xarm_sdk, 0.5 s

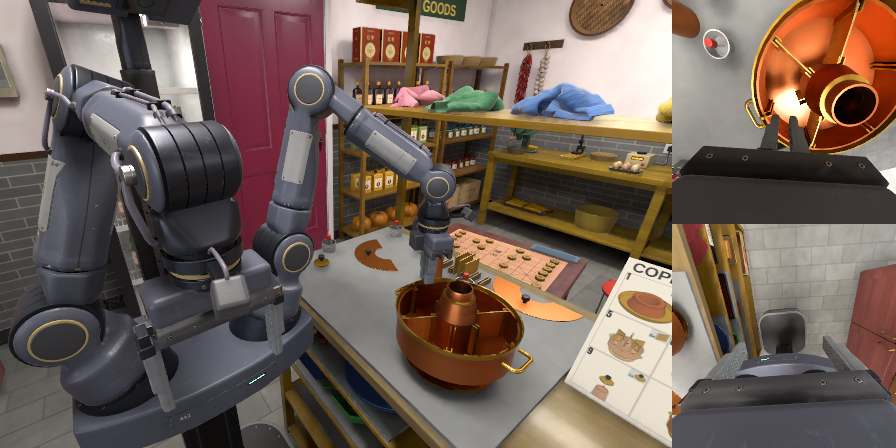R 375 -39 1172, 0 0 -100, 0 -100 0, 110. L 275 454 1046, 0 0 -100, 89 -46 0, 13. Base. Camera 664 -105 1458, -73 56 -40, 61 79 -1
right.set_servo_cartesian([375.1, -39.1, 1172.3, 179.9, 0.0, 0.0])
right.set_gripper_position(850)
left.set_servo_cartesian([274.8, 454.2, 1045.6, 179.8, 0.0, 62.4])
left.set_gripper_position(103)
base.move(0.0, 0.0, 0.0)

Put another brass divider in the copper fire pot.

right.set_servo_cartesian([375.0, -38.7, 1172.4, 180.0, 0.0, 0.0])
left.set_servo_cartesian([227.1, 569.4, 1040.7, 180.0, 0.1, 70.4])
left.set_gripper_position(99)
